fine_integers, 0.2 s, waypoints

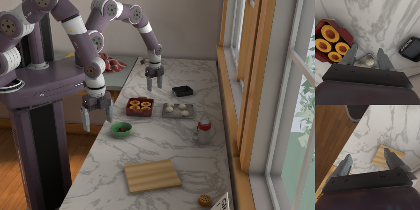R 349 23 220, 0 0 -100, 0 100 0, 94. L 31 619 95, 0 1 -100, 10 99 1, 61. Base. Camera 1317 -606 854, -64 63 -44, 69 72 1
34879,2292,21975,6,-31402,52,9400,3111,61866,9540,1598,31374,112,6052,0,0,0

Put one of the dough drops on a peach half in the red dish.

34878,2195,21977,1,-31401,35,9400,4114,61647,9555,1872,31359,101,4652,4,-24,-1
